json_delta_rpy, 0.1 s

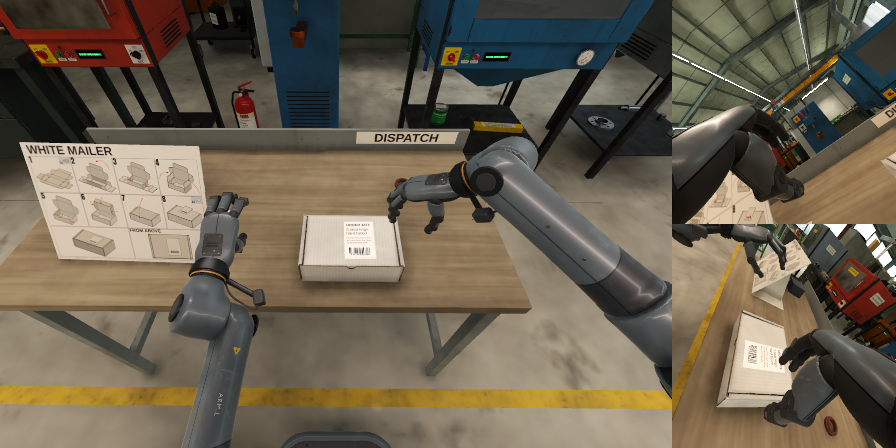R 540 -163 983, 3 4 -100, 46 89 5, 60, tips 17 8 123, 27 85 125, 6 85 124, -16 85 121. L 537 204 988, 82 0 -58, -58 0 -82, 60, tips 17 -9 124, 27 -85 125, 6 -85 125, -16 -85 121. Base. Head 0 50. Camera 127 0 1464, 64 0 -77, 0 -100 0

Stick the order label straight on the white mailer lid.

{"right": {"position": {"x": 1.0, "y": -12.9, "z": 5.1}, "rotation": {"roll": 0.0, "pitch": -0.2, "yaw": -2.5}}}
